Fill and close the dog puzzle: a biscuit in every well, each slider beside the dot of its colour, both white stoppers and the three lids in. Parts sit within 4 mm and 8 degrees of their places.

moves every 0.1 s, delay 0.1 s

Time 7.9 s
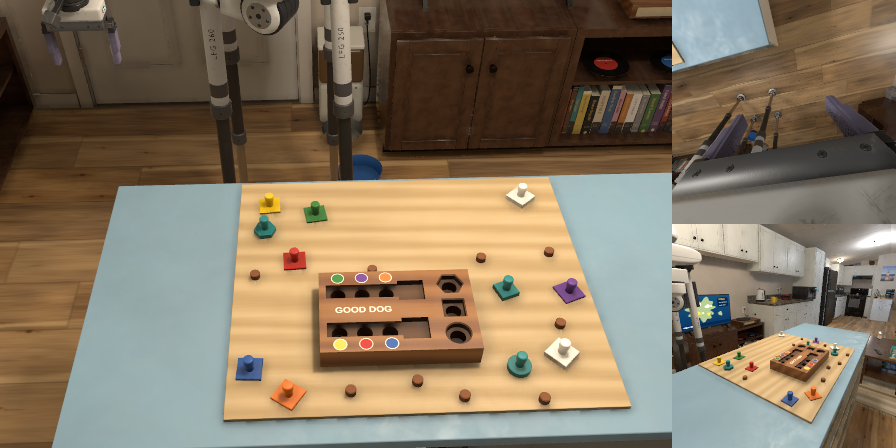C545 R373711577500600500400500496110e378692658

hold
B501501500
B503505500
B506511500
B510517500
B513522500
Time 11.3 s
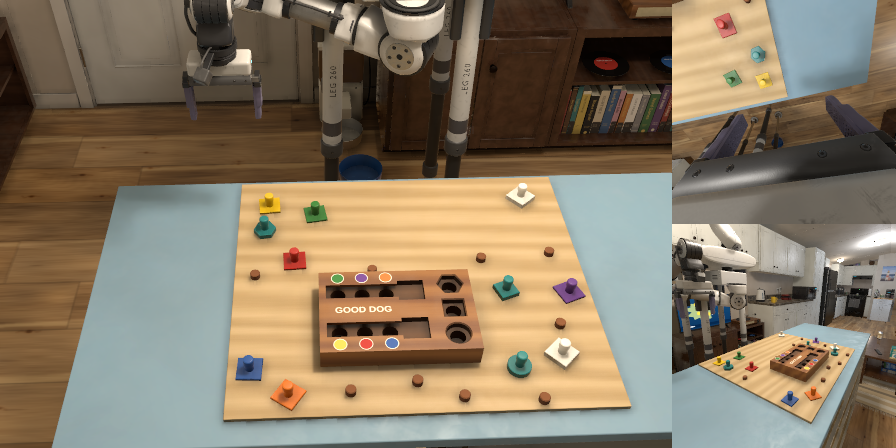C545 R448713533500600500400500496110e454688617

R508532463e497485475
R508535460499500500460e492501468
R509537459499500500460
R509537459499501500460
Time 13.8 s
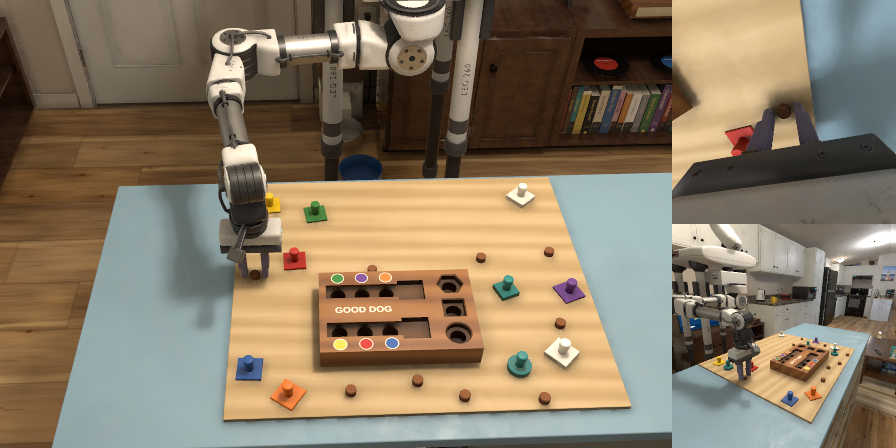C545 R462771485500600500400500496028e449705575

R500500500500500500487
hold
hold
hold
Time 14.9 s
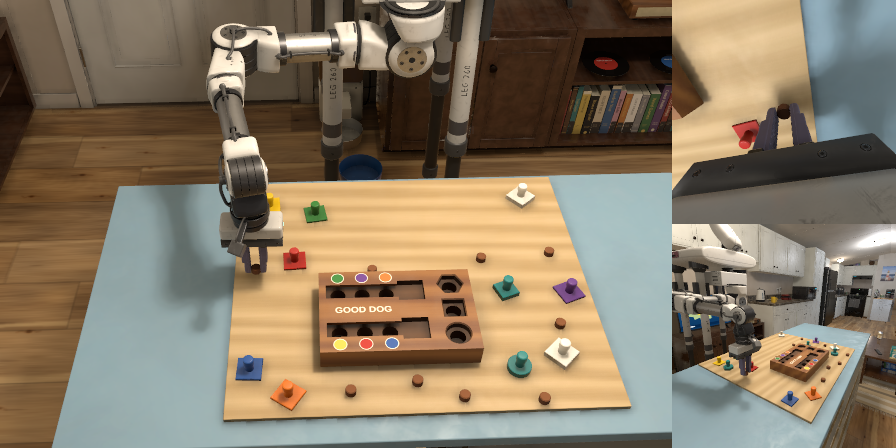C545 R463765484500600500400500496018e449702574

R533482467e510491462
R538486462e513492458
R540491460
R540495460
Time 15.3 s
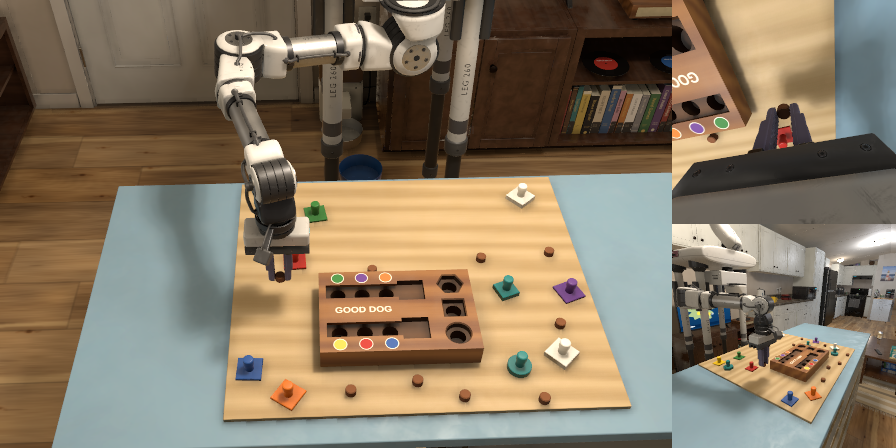C545 R478757470500600501400500496018e453697560

R540498460
R540499461e524500457
R537500464e524499463
R531501470499501500500e522500469
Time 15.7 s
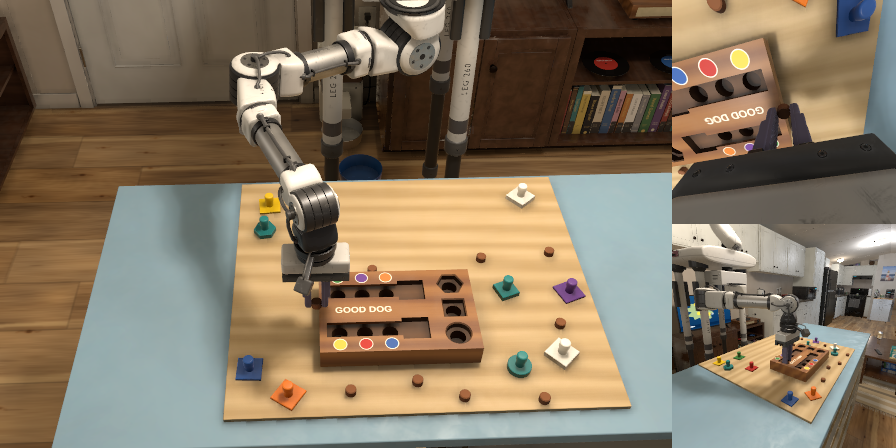C545 R495756454500600501400500496018e462697541

R521503478e516503479
R513504486e510502488
R506503494
hold
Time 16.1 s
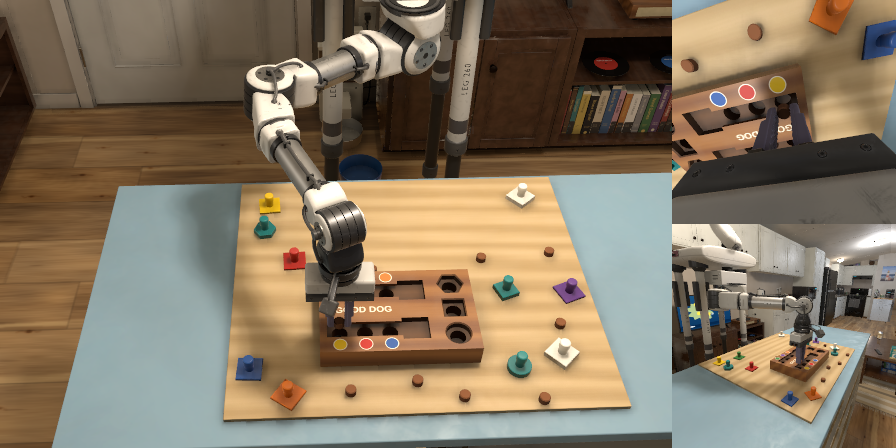C545 R503758445500600500400500497018e469697530

R500500500
hold
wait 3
R500507501500499499500
R500514501
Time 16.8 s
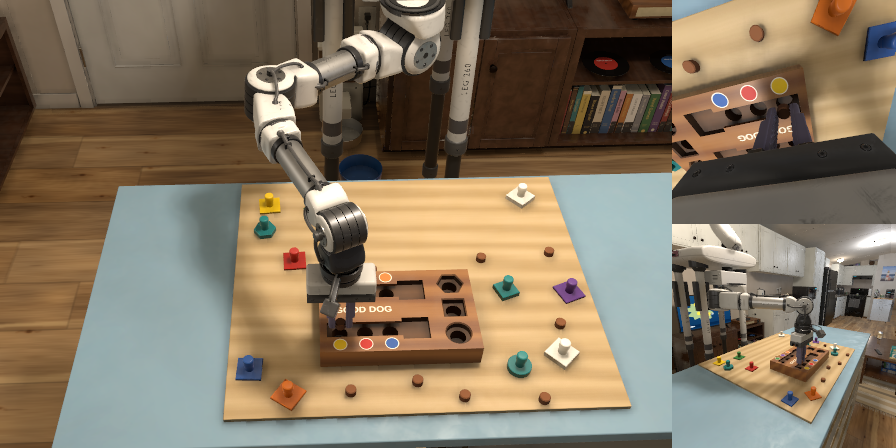C545 R503758445500600500400500496018e470697530

R499517501
R499514500
R500509500
R500505500500500500510
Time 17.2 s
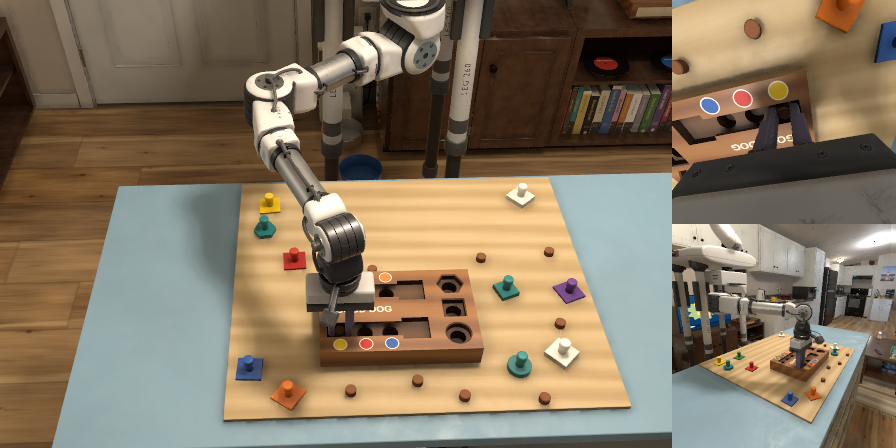C545 R503764446501600500400501496018e469701530

R500502500500500500505
hold
hold
hold
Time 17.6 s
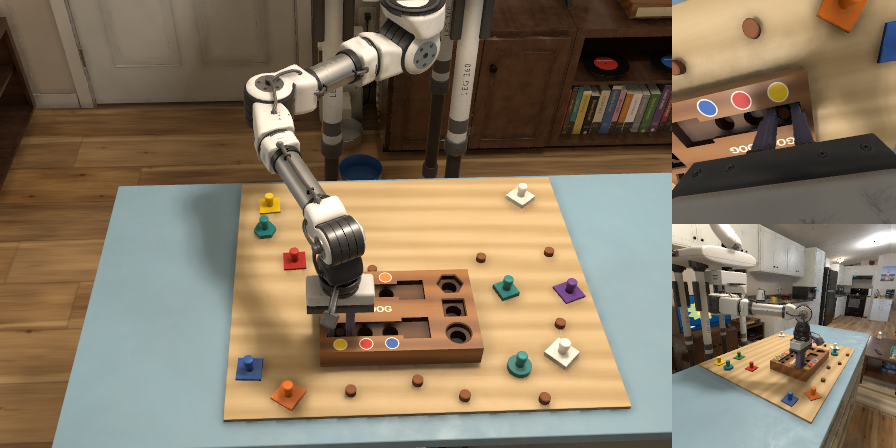C545 R503765446501600500400501496023e469702530

hold
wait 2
R500487498
R501476494500500500511
R504477482e514488486
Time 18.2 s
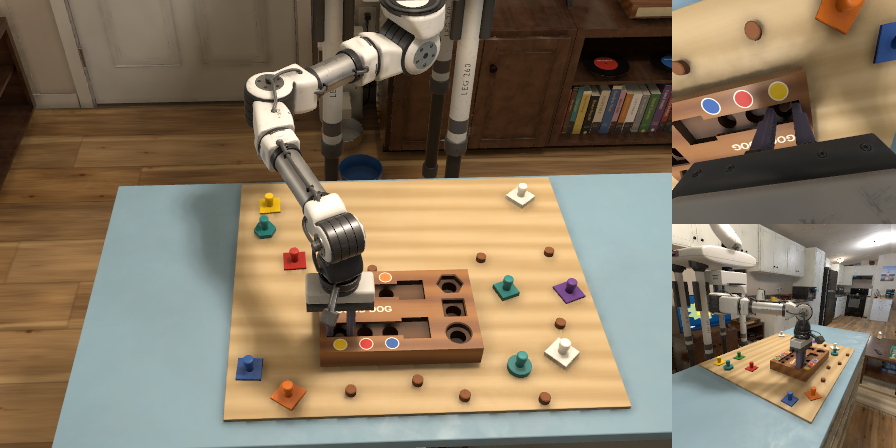C545 R503761445501600500400501496023e469701530

R506487468e525494475
R508498457e536499466
R508507455
R507515462
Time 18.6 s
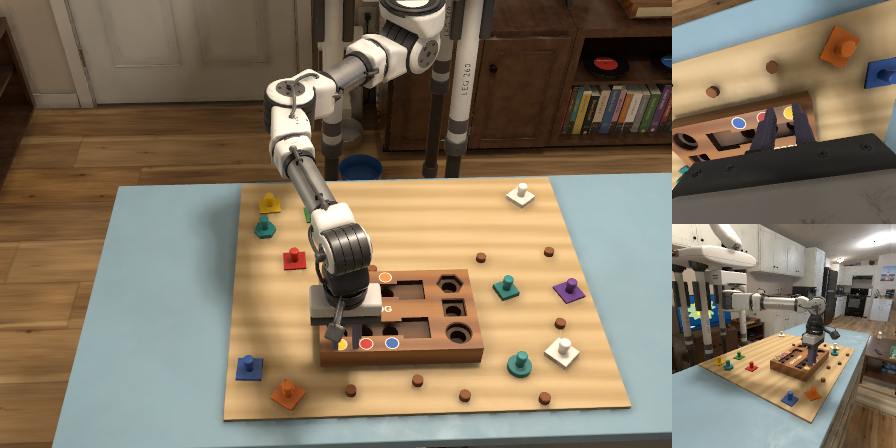C545 R505757431501600501400501496023e479698520

R505521472
R502521483
R501517492
R500509498
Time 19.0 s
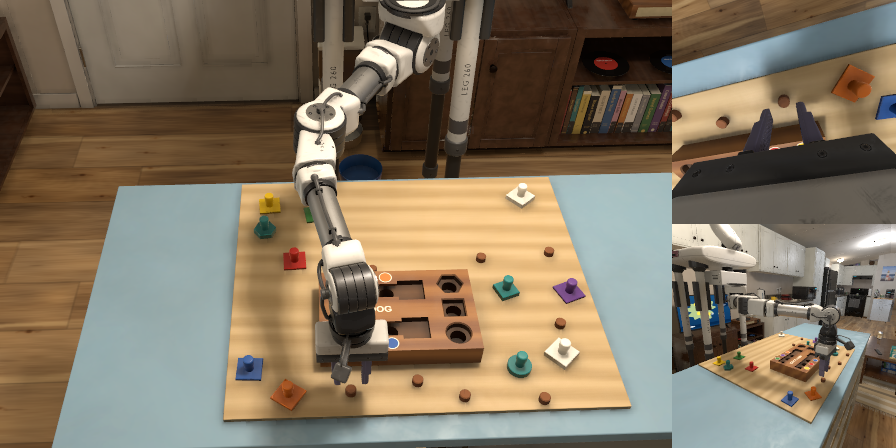C545 R507765421500600501400500496034e493703510

hold
hold
hold
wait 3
R500508500
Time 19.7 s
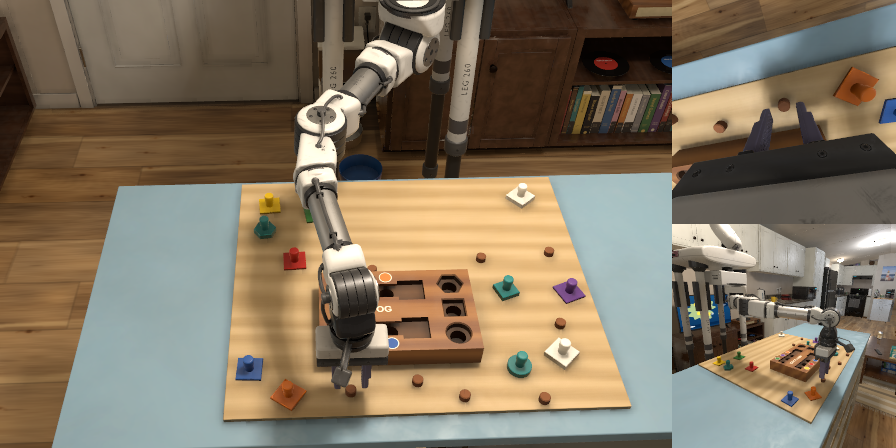C545 R507767421500600500400500496034e493705510

R500515499500499500494
R499514499
R500507500500499500500
R500503501
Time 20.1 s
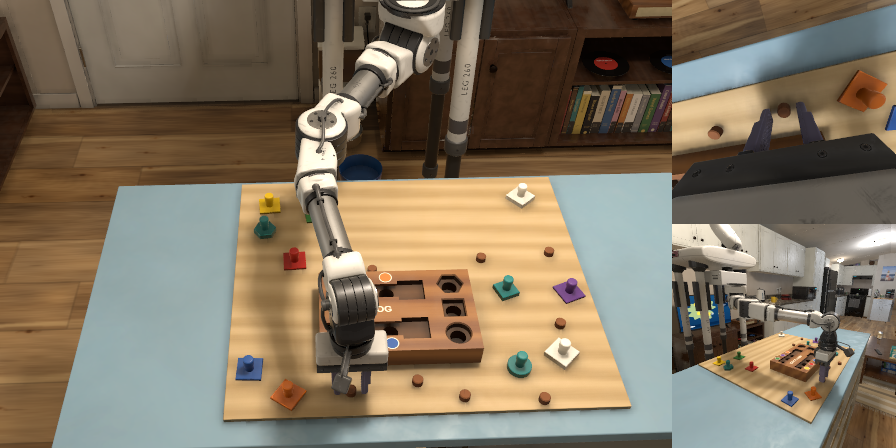C545 R507771420500600500400500495034e493707510

hold
hold
R500500500500500500488
hold
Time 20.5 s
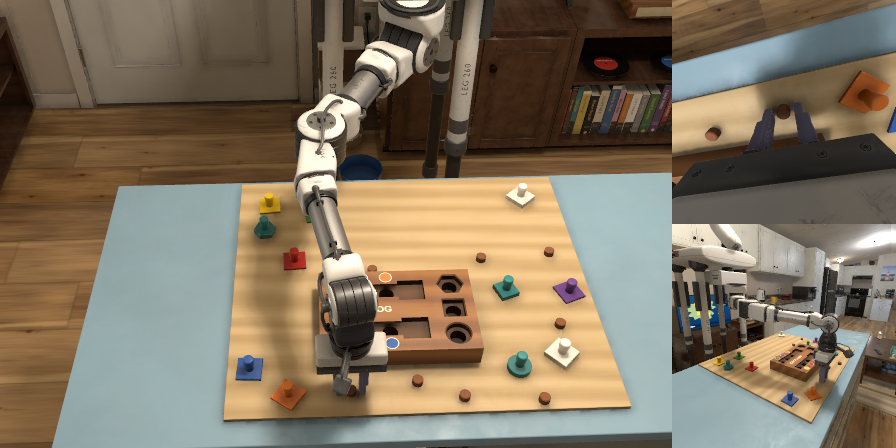C545 R507772421500600500400500494028e493708510

R500500500500500500496
hold
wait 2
R500487500
R501474503e496482503
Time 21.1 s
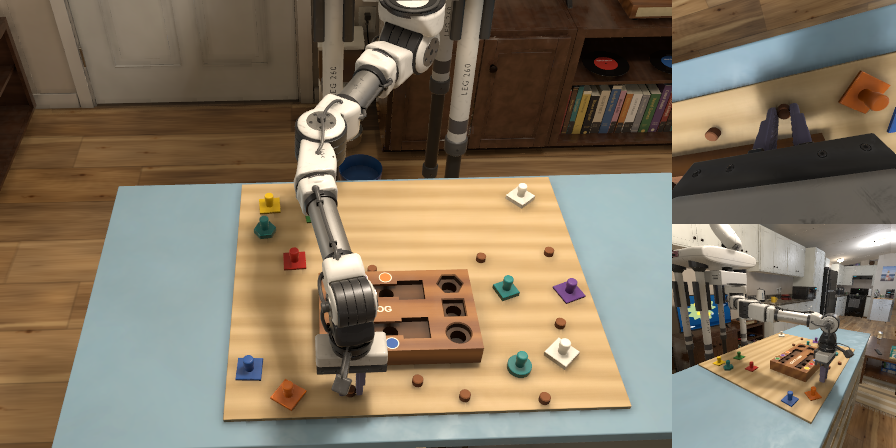C545 R507771421500600500400500494018e493708510

R503466511e487478509
R505468521
R508478532
R511488541501501500500
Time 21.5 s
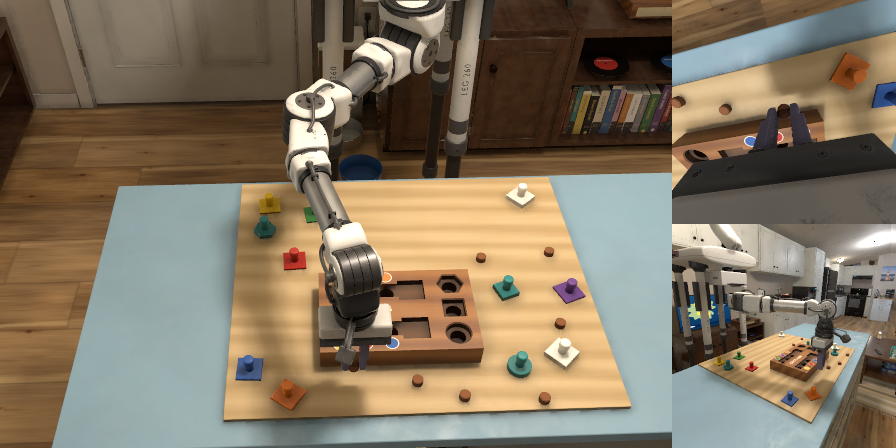C545 R509758427500600500400500494018e488700514

R511497542e469494527
R510501537e475496524
R507504526e484499516
R505505516
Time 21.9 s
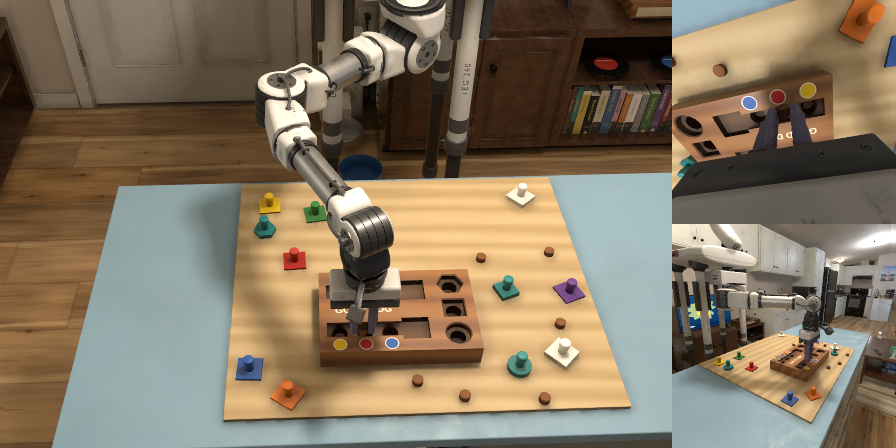C545 R513757443500600500400500495018e475697524

R503504507500501500500
hold
R500500500
R500500500
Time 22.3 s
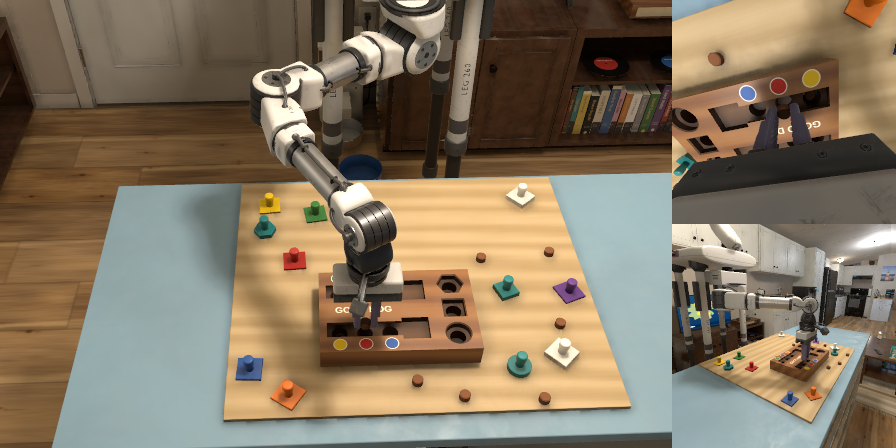C545 R514758446500600500400500496018e472698527

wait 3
R500507500
R500513500
R500516500
R500514500
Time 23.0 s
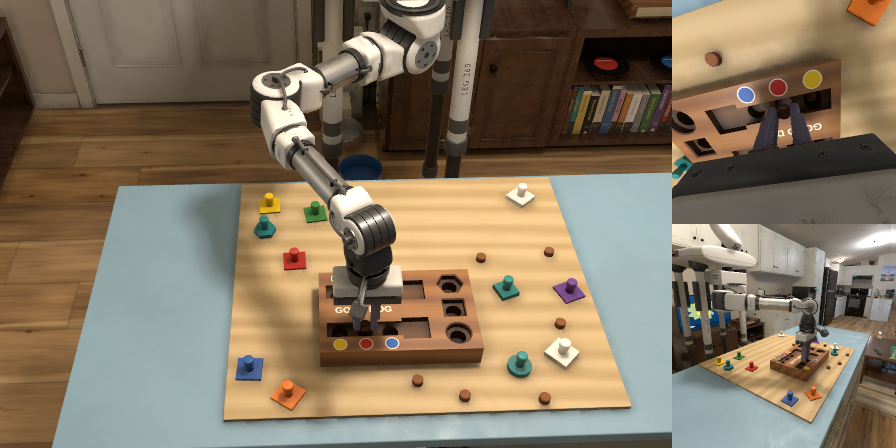C545 R514761446500600500400500496018e472699527

R500509500
R500505500500500500510
R500502500500500500505
hold
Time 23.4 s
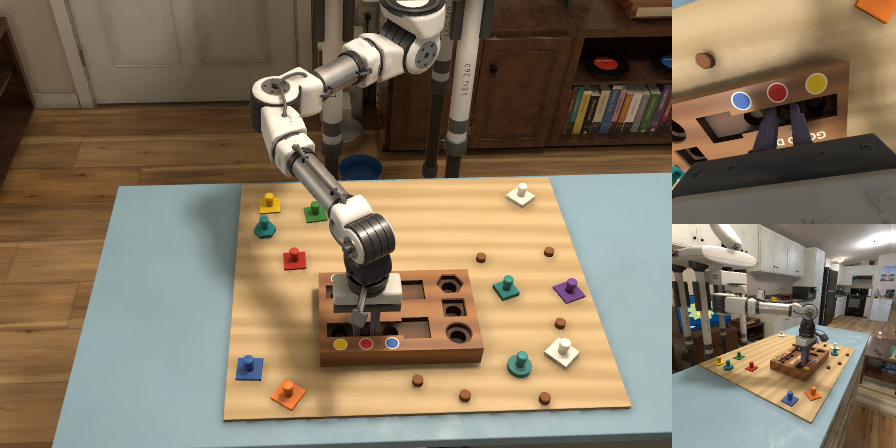C545 R514765446500600500400500496018e472702527

hold
hold
hold
hold
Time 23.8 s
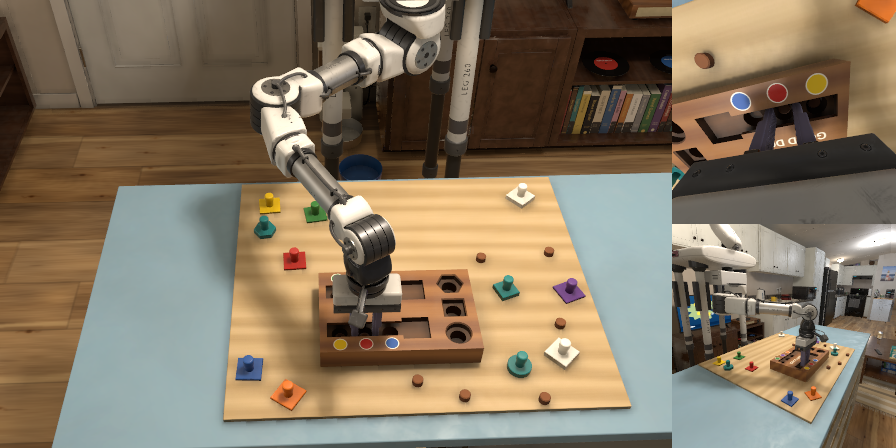C545 R514765446500600500400500496023e472702527

hold
R500487500
R502474498500500500511e503486498
R510470491e510483492
R520476482e520487482
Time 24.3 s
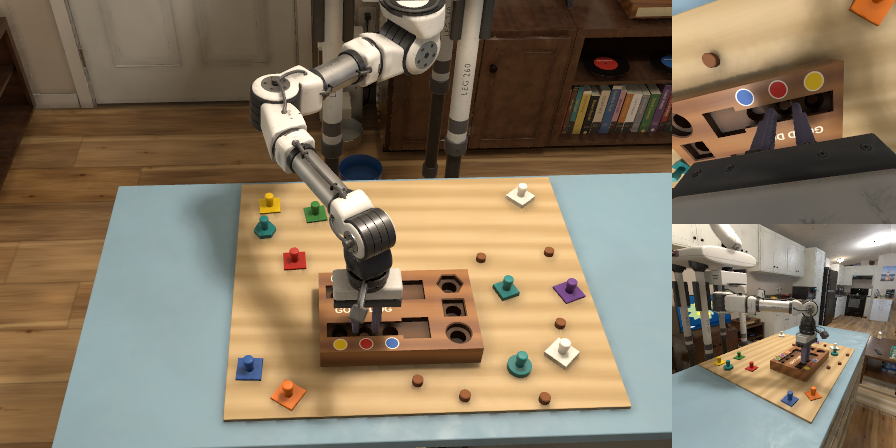C545 R514760446500600500400500496023e472699527

R529487473e530493474
R535496467
R537504466
R535510468
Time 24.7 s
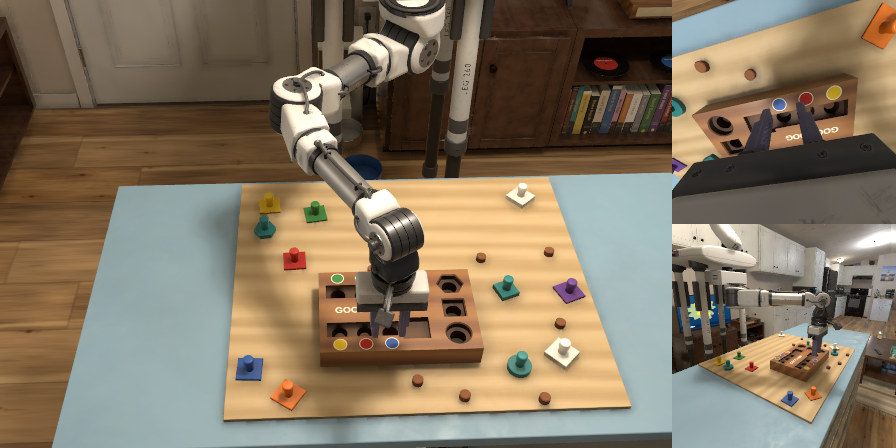C545 R525753435500600500400500496034e484696517

R523522478
R511531489
R503529496e504512497
R501519498
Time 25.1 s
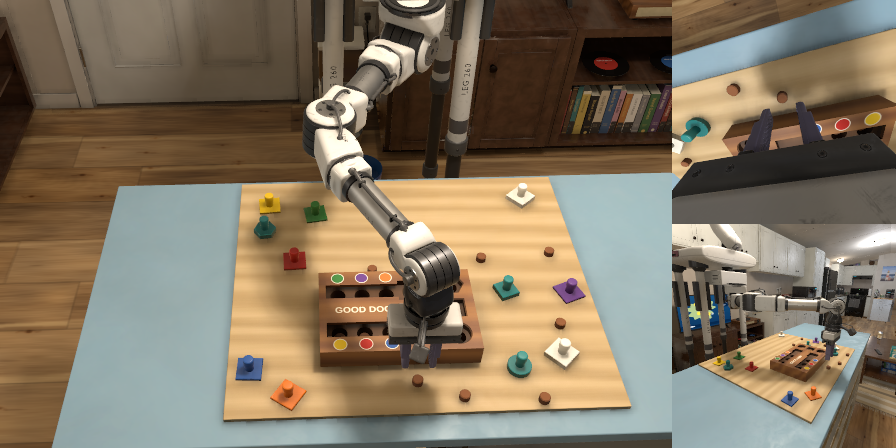C545 R535761426500600500400500496034e497701508

R500508499
R499503500500500499500
hold
hold
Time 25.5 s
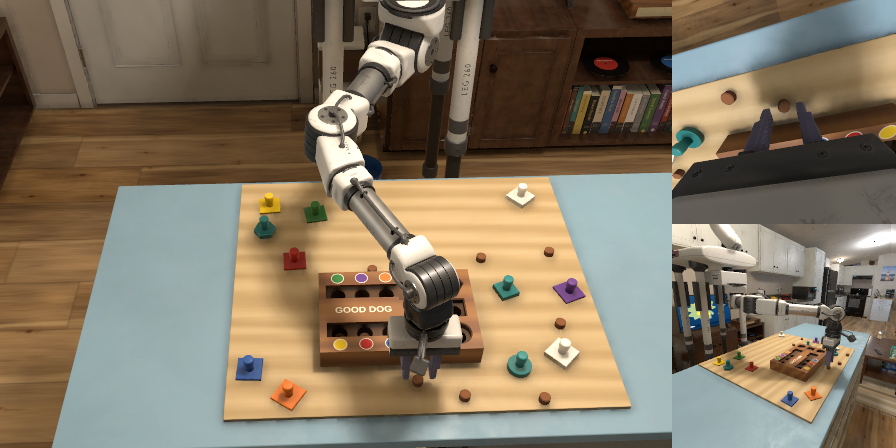C545 R536766426500600500400500496034e497703508

hold
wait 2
R501508501500499500500
R501516502500498500494
R501515501
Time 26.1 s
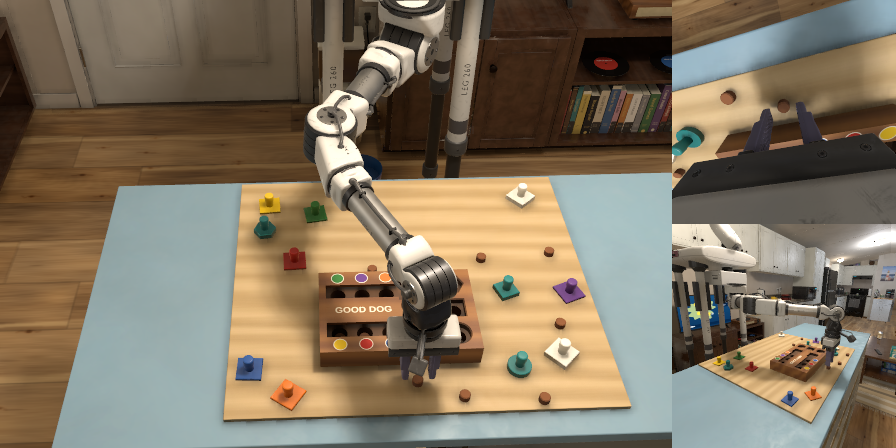C545 R536767426501600500400501496034e497704508

R500507500
R500502500
hold
R500500500500500500488
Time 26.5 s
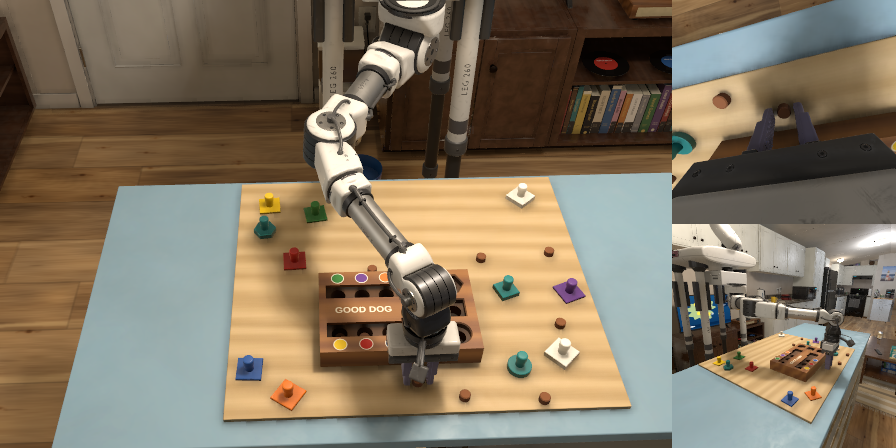C545 R536772426501600500400501494028e497706508

hold
R500499500500500500496
R500500500
hold
hold
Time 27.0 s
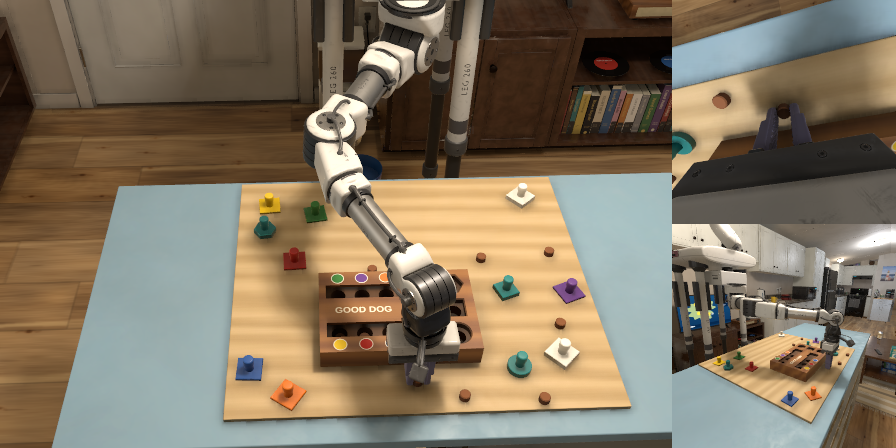C545 R536772426501600500400501494018e497706508

R500487500
R500473502
R497465507e492481505
R493468514e486479508
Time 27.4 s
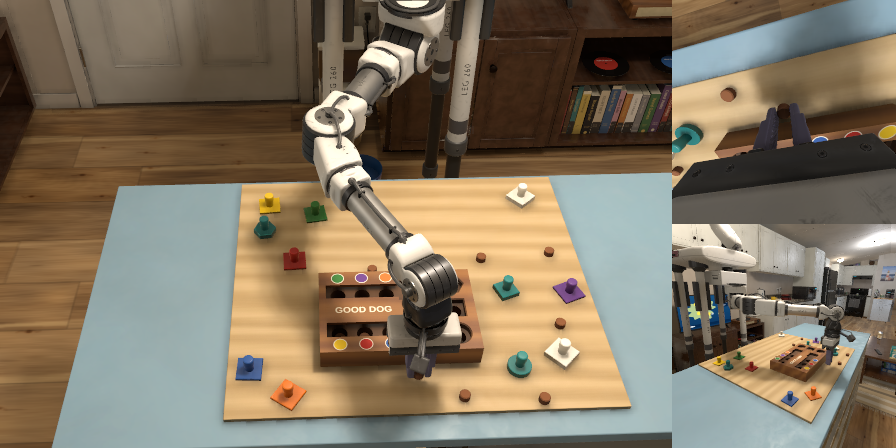C545 R536764427501600500400501494018e496704508

R486478524
R481490534500501500500
R480499536
R483502532501501500500
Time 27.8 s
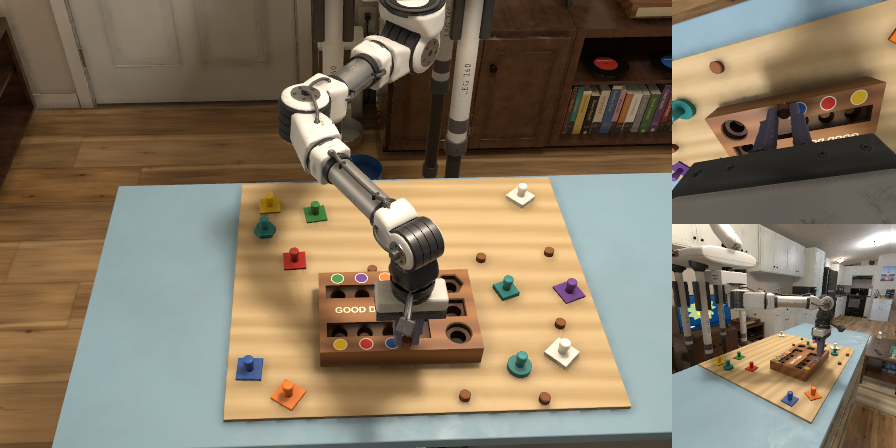C545 R531757436500600499400500495018e486698515

R488504523e482498515
R493504515
R497503507
hold
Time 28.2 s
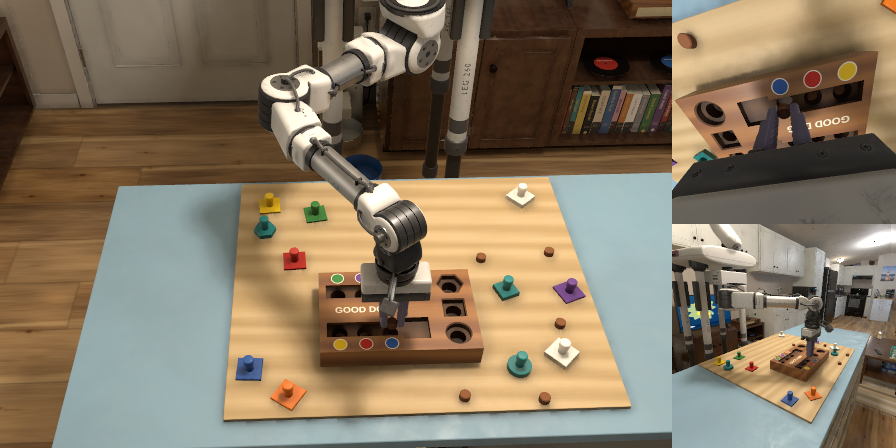C545 R525758446500600500400500496018e477697523

hold
R500500500
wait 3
R500507500
R500513500
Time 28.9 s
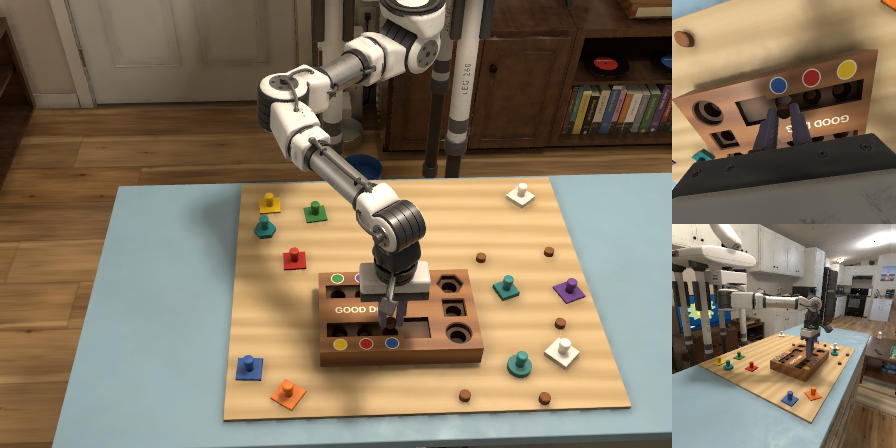C545 R525758446500600500400500496018e476697523

R500516500
R500514500
R500509500
R500505500500500500510
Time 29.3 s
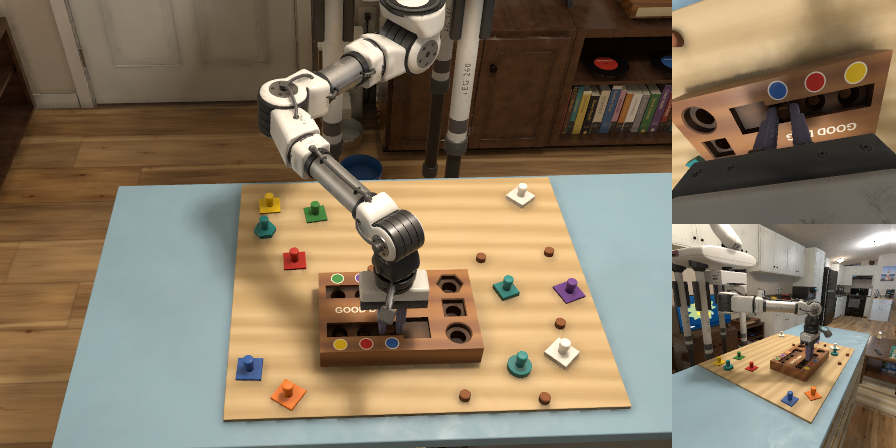C545 R525764446501600500400501496018e476701523

R500502500500500500505
hold
hold
hold
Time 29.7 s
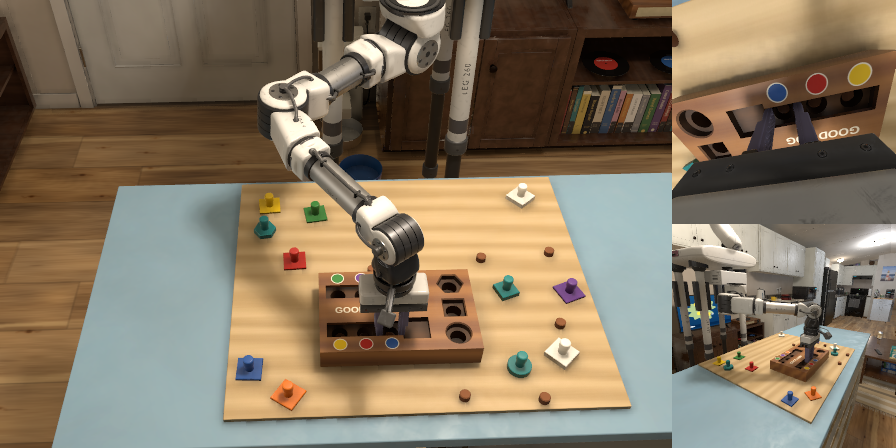C545 R525765446500600500400500496026e476701523

hold
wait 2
R501487499
R504475496500500500511e505485497
R515474487
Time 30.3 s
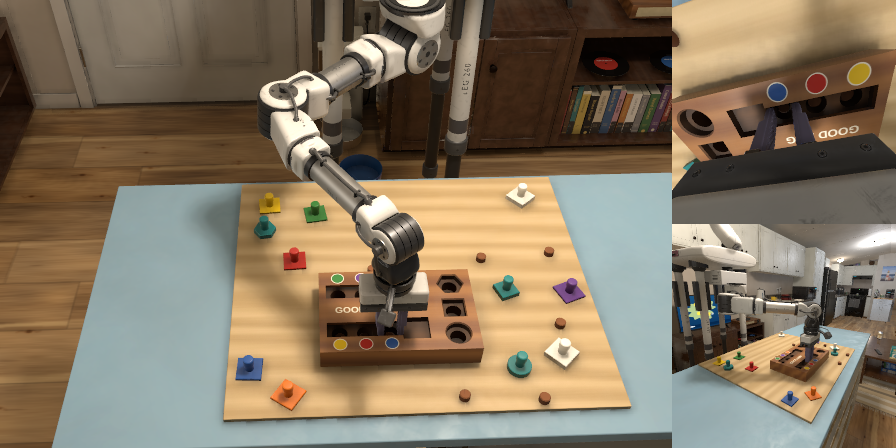C545 R525763446501600500400501496023e476701523

R527481476
R536491467
R540498462
R541506461e553503470
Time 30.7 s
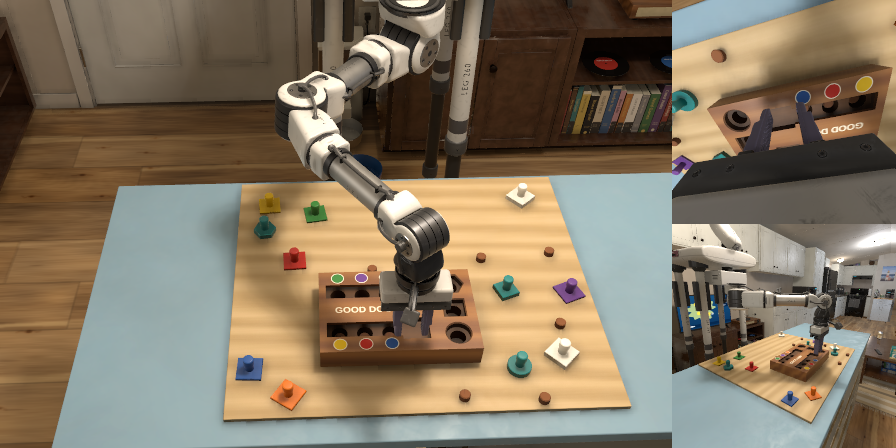C545 R533755439501600500400501496034e487697515

R540511463
R534518469
R526523476
R514523485
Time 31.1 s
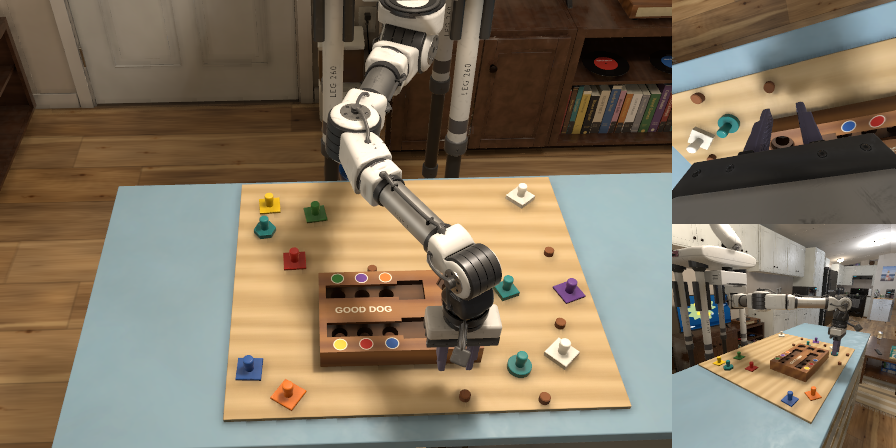C545 R551759423500600501400500496034e510700503

R506518493
R501510498
hold
hold
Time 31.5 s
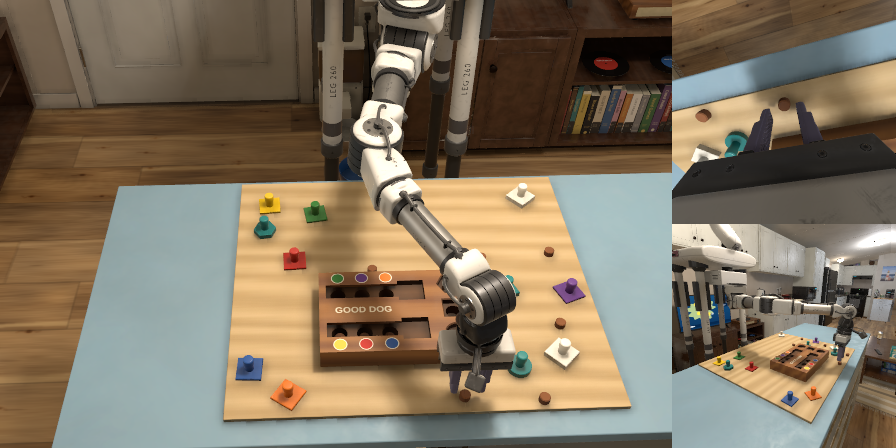C545 R555766419500600500400500496034e517704501

hold
hold
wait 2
R499508500500499500500
R499515500500498500494
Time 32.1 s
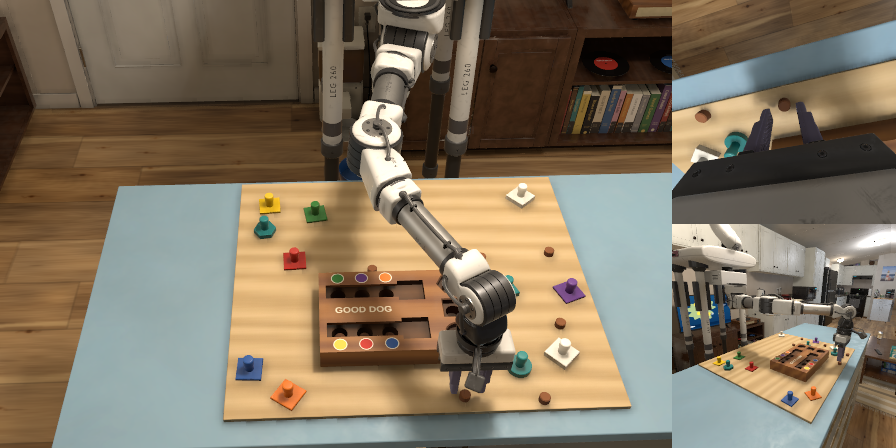C545 R555767419500600500400500496034e517704501

R499515499
R500508499
hold
hold
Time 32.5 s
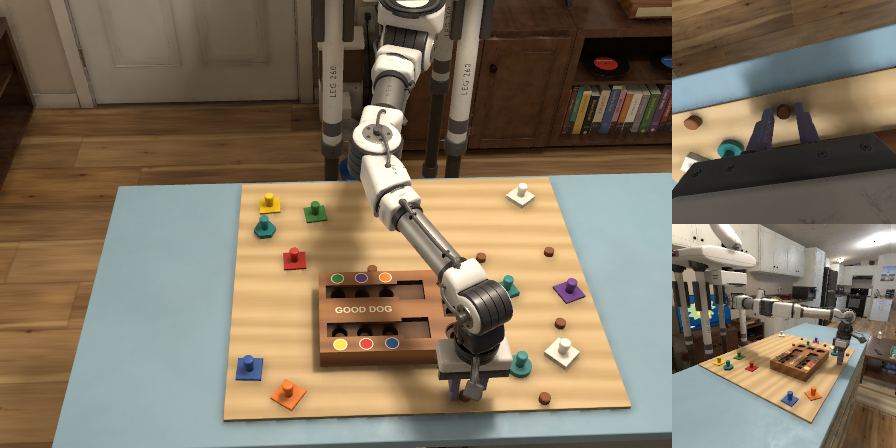C545 R555772419500600500400500494028e517707501

R499500500500500500488
hold
R500500500500500500496
hold
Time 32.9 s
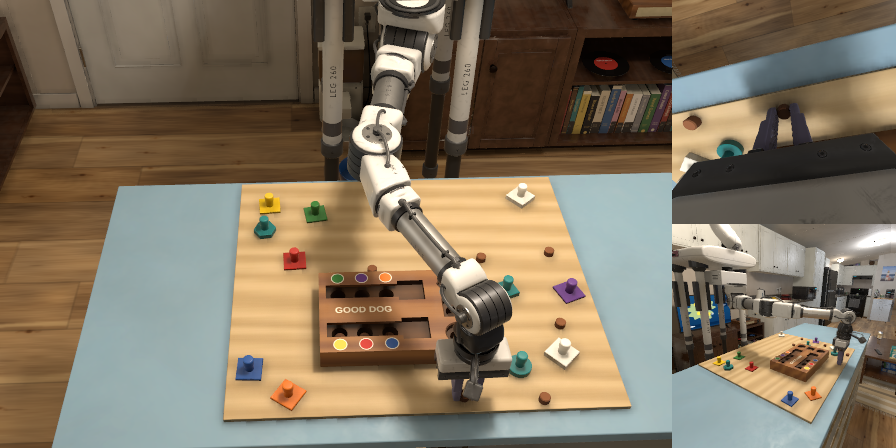C545 R555772419500600500400500494018e517707501

hold
hold
R499487502
R496475504e491484503
R487470512e477479507
